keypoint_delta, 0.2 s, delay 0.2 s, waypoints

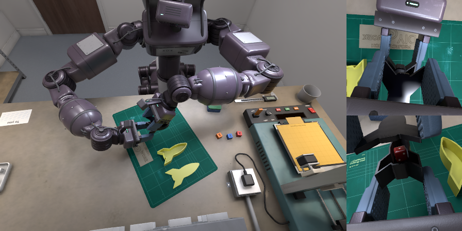R -76 603 308, 89 29 34, 36 0 -93, 45. L -62 536 315, -57 79 -24, -37 1 93, 49. Camera 682, 4 84 54, 100 -4 0

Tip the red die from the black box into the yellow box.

R500498501503504489496504507 L500502508503499492495500510
